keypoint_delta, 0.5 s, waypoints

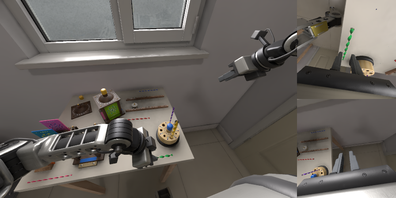R 319 218 361, -13 82 56, 97 0 23, 18. L 19 423 139, 44 90 7, -15 0 99, 26. Base. Camera 472, 0 68 73, 100 0 0

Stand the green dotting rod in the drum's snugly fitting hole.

L495535495 B500500500
